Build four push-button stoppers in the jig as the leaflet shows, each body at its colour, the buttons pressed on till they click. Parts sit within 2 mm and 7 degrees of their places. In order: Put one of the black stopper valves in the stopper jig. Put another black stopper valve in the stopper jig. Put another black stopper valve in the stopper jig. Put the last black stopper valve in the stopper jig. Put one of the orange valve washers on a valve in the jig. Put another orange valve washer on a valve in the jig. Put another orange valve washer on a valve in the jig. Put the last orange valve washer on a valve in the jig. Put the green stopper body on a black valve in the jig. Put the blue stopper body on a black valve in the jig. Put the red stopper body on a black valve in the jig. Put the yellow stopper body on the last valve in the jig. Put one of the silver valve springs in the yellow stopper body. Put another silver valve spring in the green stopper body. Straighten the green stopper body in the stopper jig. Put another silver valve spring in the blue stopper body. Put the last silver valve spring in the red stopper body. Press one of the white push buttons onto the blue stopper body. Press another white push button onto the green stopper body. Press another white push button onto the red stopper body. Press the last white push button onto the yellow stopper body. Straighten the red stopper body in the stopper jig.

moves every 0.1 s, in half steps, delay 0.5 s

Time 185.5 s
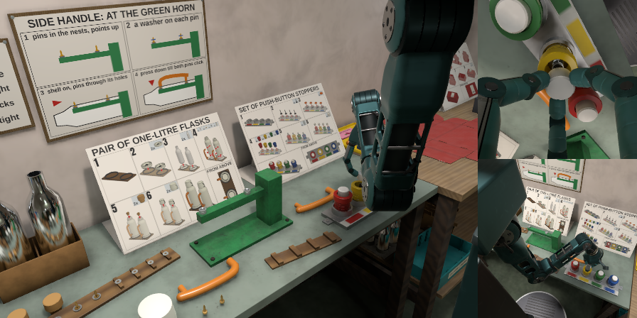C526 R586632487500600500453500412024t500482651i520511651m482510652e572601411

R499520503
R500520500
R500522500
R500522500
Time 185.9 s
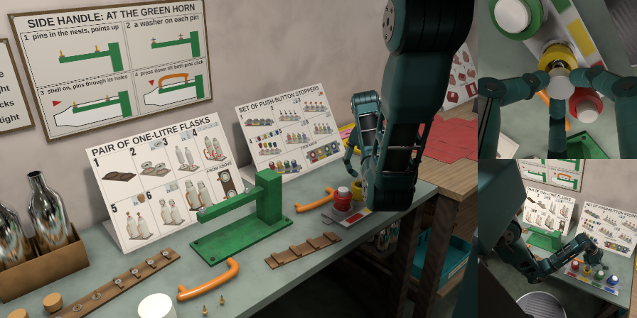C526 R585633487500600500453500412024t500482652i520511652m482510652e572601411

R499516498
R499516498t500520490i475486485m526485484
R499516498t500522488i472485483m529484481
R499512498t500524486i469483480m531482478
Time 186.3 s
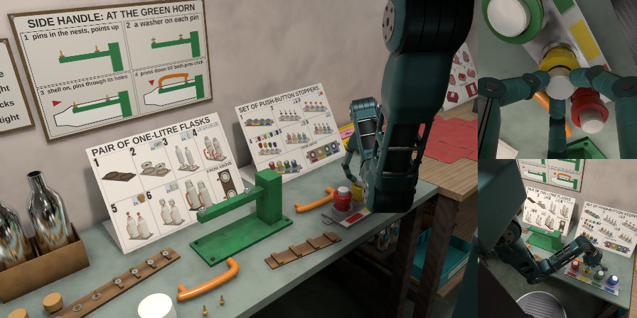C526 R585638487500600500453500412024t500482652i520511652m482510652e572601410

R499504498i469483480
R499498498i469483480
R499492498i469483480
R499490498t500522488i472485482m529484481
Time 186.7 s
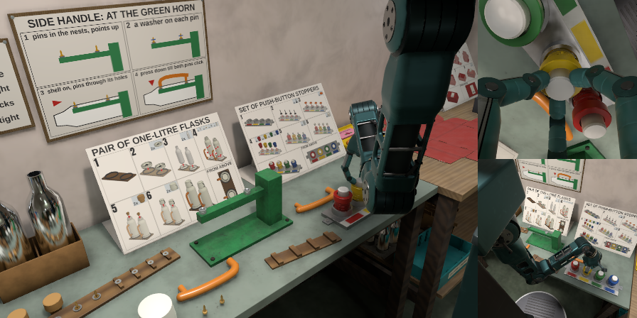C526 R585639488500600501453501412024t500483652i520511651m483510651e572601409

R502492499t500517492i478488488m523487487
Ri478488488
Ri477488488
Ri477488487
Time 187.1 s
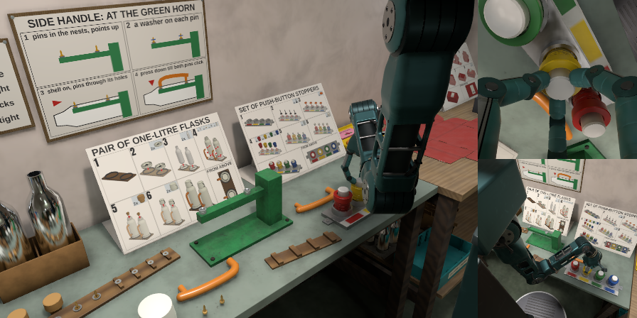C526 R585639487500600500453500412024t500483652i520511651m483510651e572602409

R498500501t500513494i483492491m518490491
R498504501t500509496i487494494m513493494
R500506500t500507497i489496496m511494496
R502506499t500505498i491497497m509496497
Rt500504498i493498497m507496497
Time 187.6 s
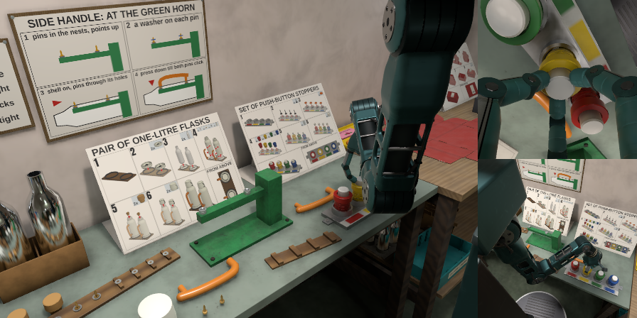C526 R585638487500600500453500412024t500482652i520511651m482510652e572601409

Rt500504499i494498498m506497498
Rt500503499i495499498m505497498
Ri495499499m505498498
Rt500503499i496499499
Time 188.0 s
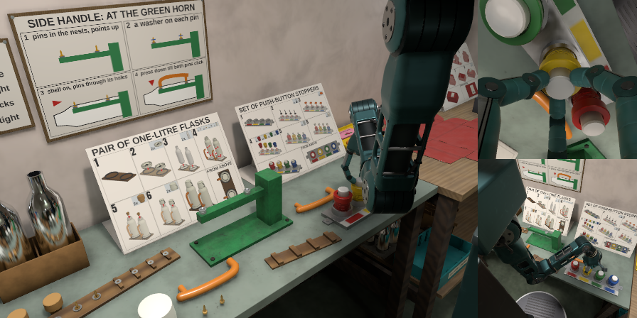C526 R585639487500600500453500412026t500482652i520512652m482511653e572601409

Rt500501499i498499499m502499499
R500502500500498500500t500501500i499500500m501500500
Rt500499500i501500500m499500500
R500500500500500500500t500498500i501501500m499501500
Rt500497500i502501500m498501500
Rt500497500i502501500m497501500
R501490497t500490500i507504500m493504500
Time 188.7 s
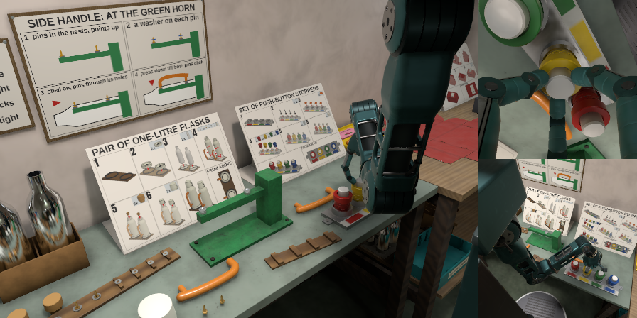C526 R585639487500600500454500411028t500481653i522512652m481511653e572601409

R503474494500504500500t500486500i512507500m489506500
R512456484500510500500t500486499i511507500m489506499
R525440467500516500500i507504500
R537434452500522500500t500497500i501501500m496502500
R543436441497526499500i498499500
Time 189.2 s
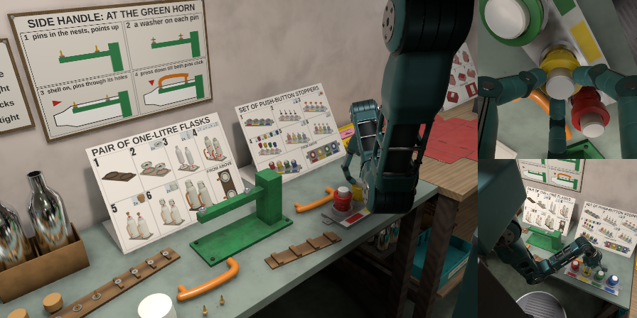C526 R585639487500600500454500411033t500478653i523513652m479512653e572602409

R539446446497524499500i498499500
R530460460498520501500
R519476476498512501500
hold
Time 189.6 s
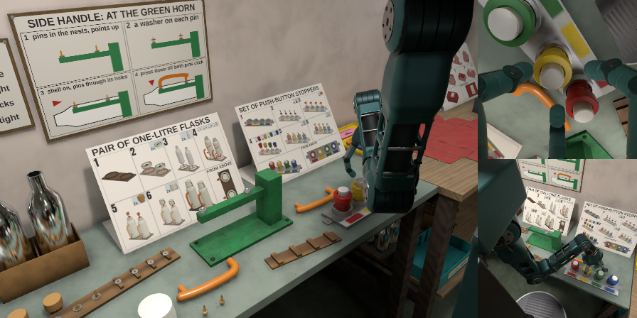C526 R589628482500600501446501416061t500462652i535520652m468519652e573602409

hold
R500500500499500498500
R500500500
hold
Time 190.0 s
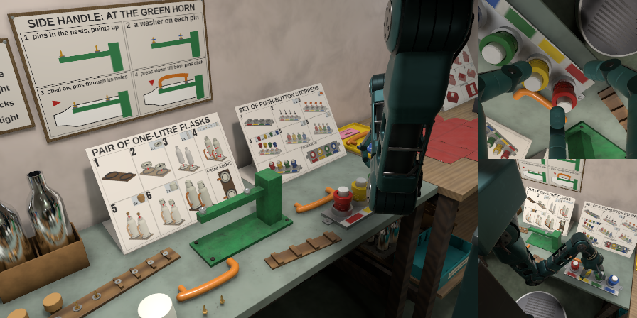C526 R596618472499600501434500425061t500462653i533519652m466519653e574602409

R491506500500496500500t500497500i502501500m498501500
R474514503500490500500
R451526507500480500500i502501500
R428542511500472500500
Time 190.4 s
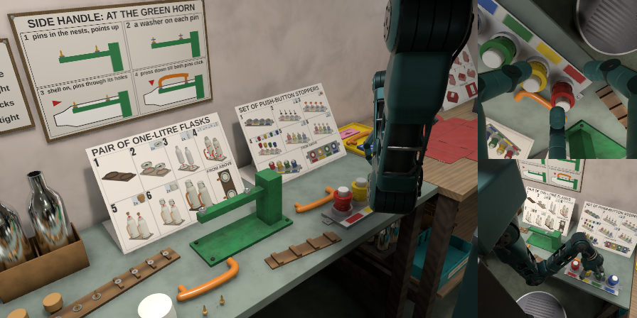C526 R597617471500600500432500427060t500462653i533519652m466519653e574601409

R416556510500466500500
R414560510501466502500
R425552510501470502500
R445540508501478502500
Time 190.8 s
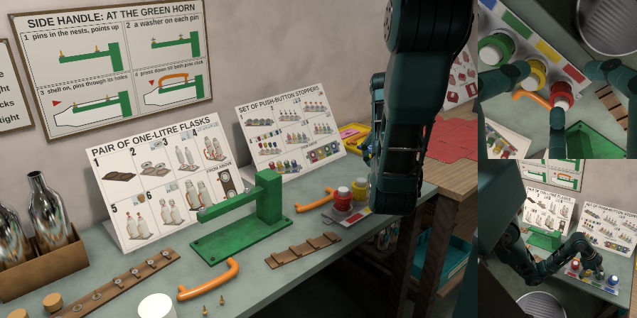C526 R593619472500600500436500423064t500459653i535520652m465520653e572602406

R466526505501486502500
R487510501
R497502499
hold
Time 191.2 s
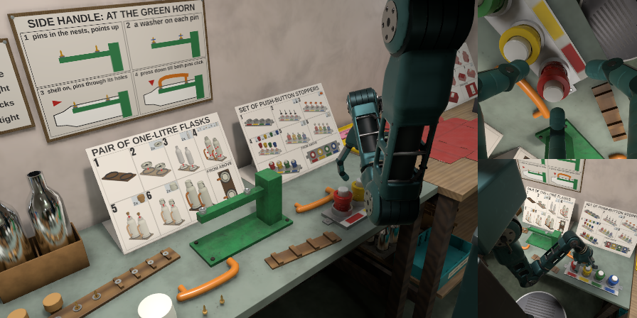C526 R575631474500600499457500410065t500459653i535520652m465520653e570603399

hold
hold
hold
R500510500
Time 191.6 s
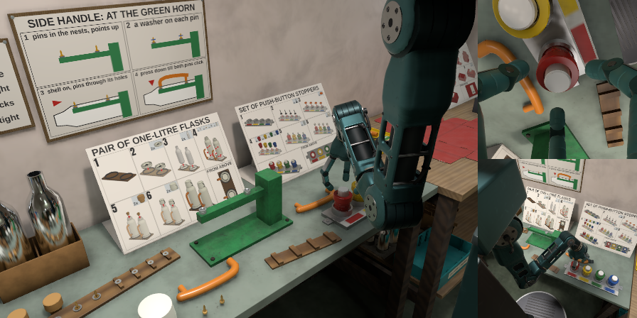C526 R569635475500600500465500406065t500459653i535520652m465520653e570603398

R500520500
R498526501
R498528501
R497528499
R497524499
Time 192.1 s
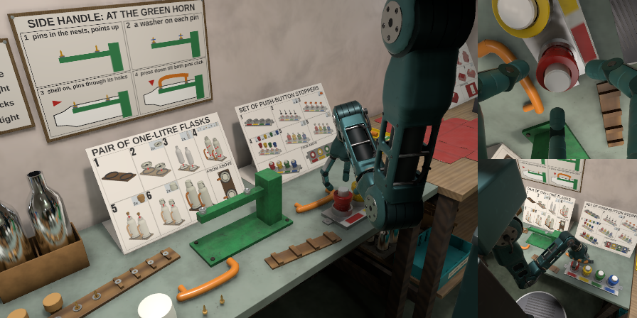C526 R569636475500600500465500406065t500459653i535520652m465520653e570603397

R500514500
R500504500
hold
hold
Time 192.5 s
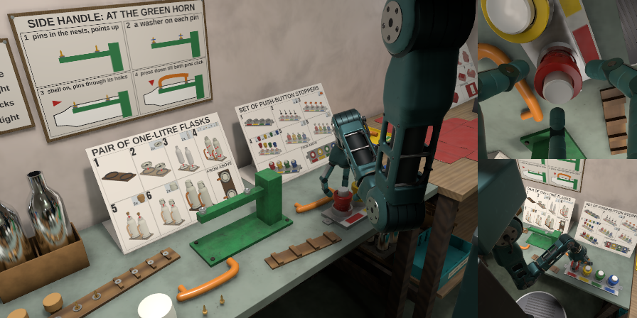C526 R569641475500600500465500406065t500459653i535520652m465520653e571603396

Rt500503500i498499500m503498500
Rt500505500i496498500m505497500
Rt500505500
Rt500505500i496498500m505497500
Rt500505500i496498500m505497500
Rt500505500i496498500m505497500
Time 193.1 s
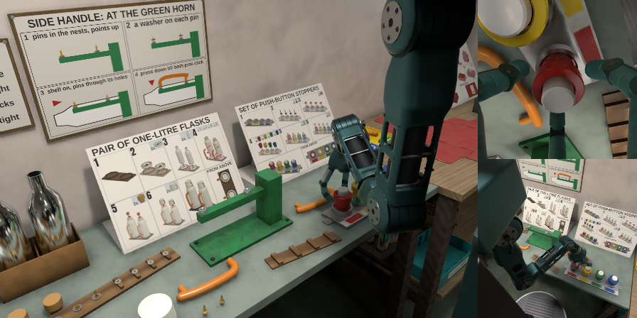C526 R569644475500600500465500406064t500460653i535520652m465520653e571603395

Rt500501500i499500500m501500500
Rt500503499i496498499m505497498
hold
Rt500505498i495497498
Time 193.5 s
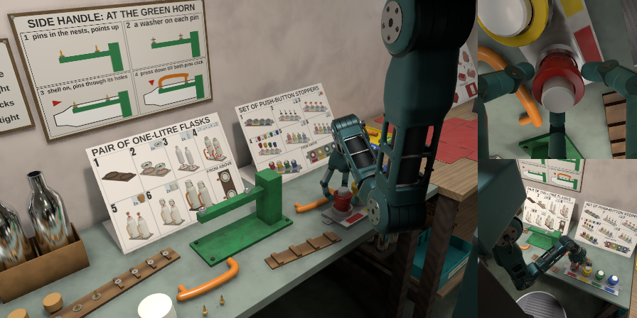C526 R569644475500600500465500406052t500466653i531518652m471517653e571603395

Rt500504499i495497499
hold
Rm505497499
hold
hold
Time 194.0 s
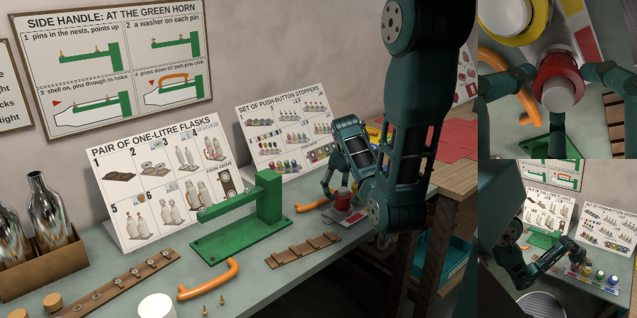C526 R569644475500600500465500406050t500467653i530517652m472516652e571603395

hold
hold
R502500499
hold
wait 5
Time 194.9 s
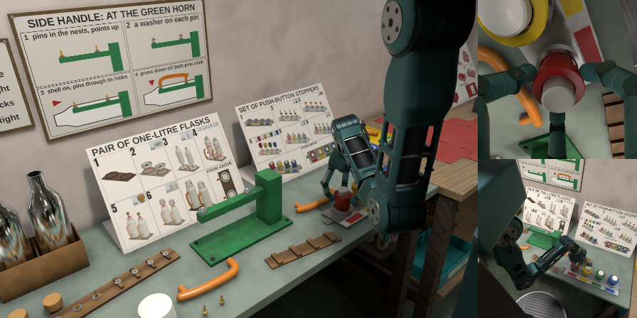C526 R569644475500600500465500406050t500467653i530517652m472516653e571603395

hold
Rt500502499i497498499m503498499
R500500500500498500500t500501500i499500500m501500500
Rt500499500i501500500m499500500
R500498500500500500500t500498500i502501500m498501500
Rt500498500i502501500m498501500
R500498500t500497500i503501500m498501500
R500486500t500494500i505503500m494504500
R500472500i504502500
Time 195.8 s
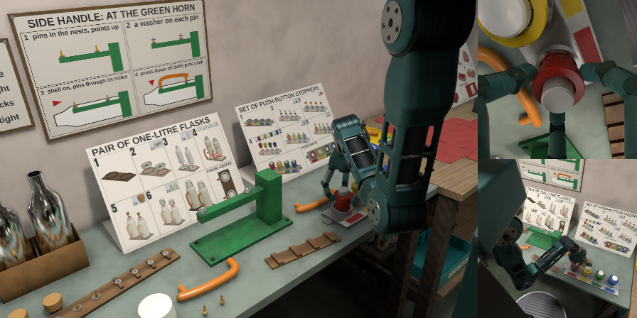C526 R569644475500600500466500406051t500467653i530517653m472516653e571603395

R500466500t500496500
R500470500
R500482500
hold
hold
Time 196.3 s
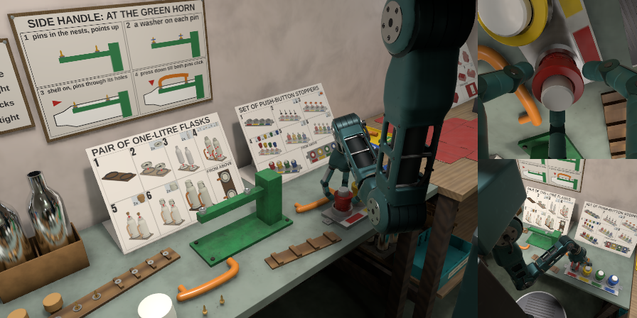C526 R569642475500600500466500406059t500462653i533519653m468518653e571603395

hold
R507490492
R514478480
R524466466
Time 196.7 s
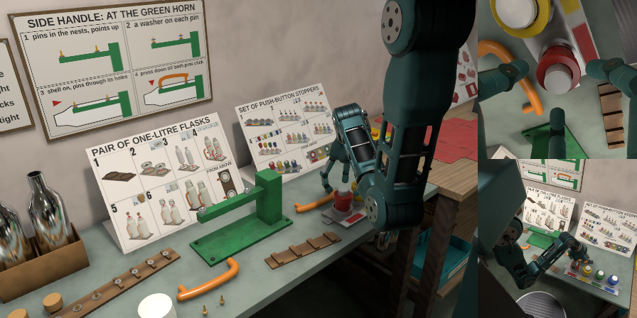C526 R569636475500600500466500406066t500459653i536521653m464521653e570603397

R534458454
R538456449
R536458450
R529466461
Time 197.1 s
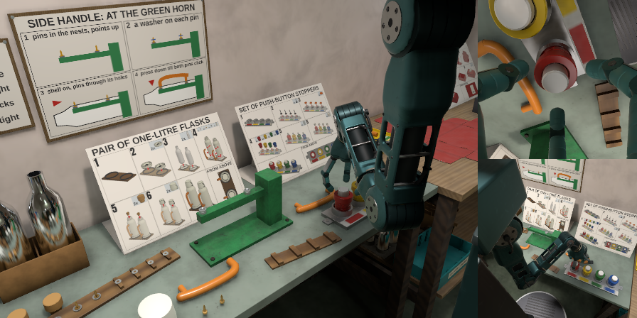C526 R571634473500600500466500406066t500459653i536521653m464521653e571603396

R520478475
R509490488
hold
hold
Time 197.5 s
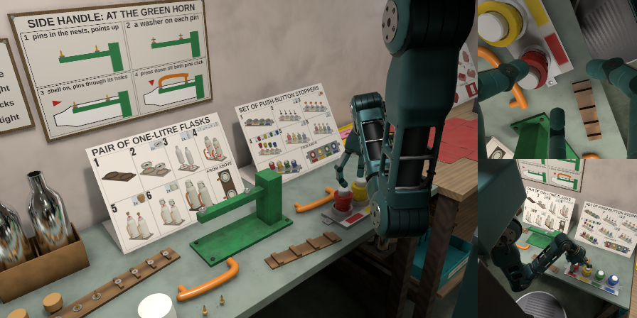C526 R577626464500600501466500406066t500459653i536521653m464521653e571603391

hold
hold
hold
hold
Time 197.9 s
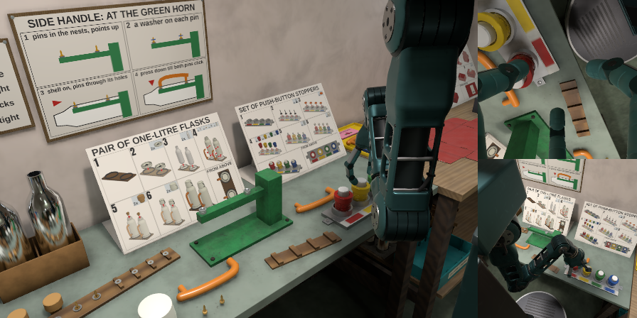C526 R581622459500600500466500406066t500459653i536521653m464521653e570602389

hold
hold
hold
hold
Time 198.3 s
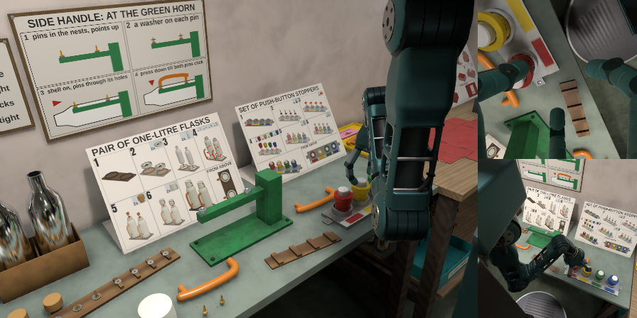C526 R581622459500600500466500406066t500459653i536521653m464521653e570602389

hold
hold
hold
hold
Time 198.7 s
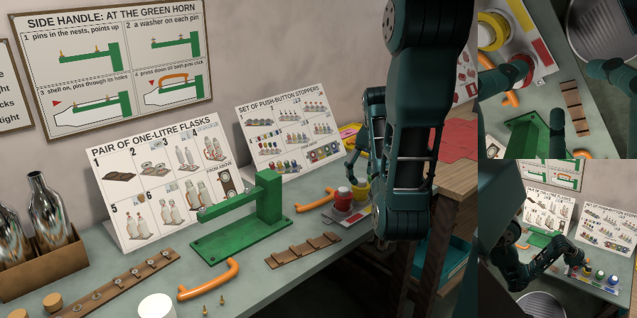C526 R581622459500600500466500406066t500459653i536521653m464521653e570602389

done
